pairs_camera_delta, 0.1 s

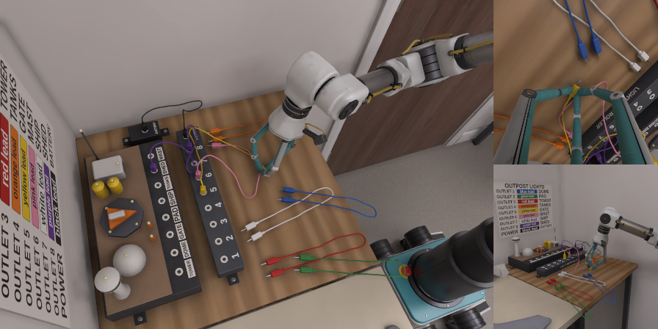R 43 10 906, -29 62 73, -81 25 -53, 6, tips 0 -13 199, 5 6 198, -5 6 198. Base. Camera 802, 5 -51 -86

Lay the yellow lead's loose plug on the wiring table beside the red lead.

position x=-13 y=+24 z=-15 rotation rx=+0.1 ry=+9.3 rz=+13.3 grip=-6 thumb thumb_x=+0 thumb_y=+6 thumb_z=-2 index index_x=-2 index_y=-4 index_z=-1 middle middle_x=+2 middle_y=-5 middle_z=-1 | base forward=+0 left=+0 turn_left=+0.0
